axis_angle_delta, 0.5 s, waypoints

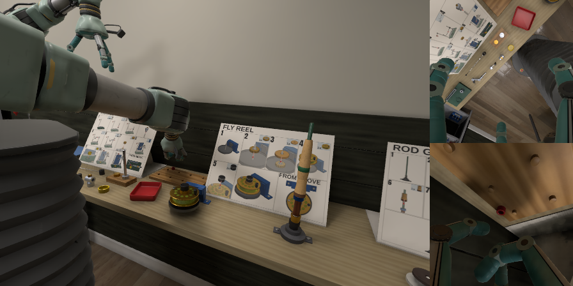R 639 173 72, 32 41 -85, -65 75 12, 35, tips 0 -27 137, -18 -10 95, -24 14 147. L 373 257 457, 0 0 -100, 0 -100 0, 142, tips 0 82 147, 71 -41 147, -71 -41 147. Base. Camera 102 -532 378, 75 62 -24, 65 -76 5

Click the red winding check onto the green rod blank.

right position: 0.1 0.2 -5.0; rotation: -1.00 0.02 0.02 2.5; gripper: 3.5; thumb: 0.0 0.0 0.0; index: 0.0 0.0 0.0; middle: 0.0 0.0 0.0
left position: 0.0 0.0 0.0
base: 0.0 0.0 0.0
